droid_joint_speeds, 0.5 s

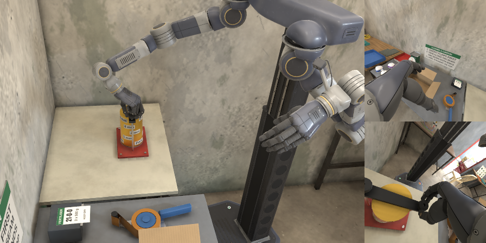R joints 26 64 -85 35 92 -102 -145, 485 -239 216, 0 0 -100, -90 43 -1, 25, tips 15 27 124, 24 67 125, 6 67 125, -10 40 64, -22 39 58. L joints -42 -52 126 128 100 -83 32, 278 393 552, 49 -50 -71, -78 -62 -11, 96, tips 15 12 123, 21 -106 124, 4 -106 125, -13 -107 122, -28 -104 102. Torso joints 804. Base. Camera 828 1007 1132, -34 -73 -59, -92 38 7

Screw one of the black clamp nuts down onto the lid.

[0.79, -0.32, 0.15, 0.78, -0.01, 0.72, 1.63, 0.91, -0.002, -0.004, 0.001, 0.000, 0.000, -0.001, 0.000, 0.000, -0.001, 0.000, 0.000, -0.009, 0.001, 0.002, -0.005, 0.00, 0.01, -0.01, 0.00, -0.01, 0.00, -0.01, 0.00, 0.000, 0.000, 0.000, 0.000, 0.000, 0.000, 0.000, 0.000, 0.000, 0.000, 0.000, 0.000, 0.000, 0.000, 0.000, 0.002, 0.000, 0.000, 0.000]
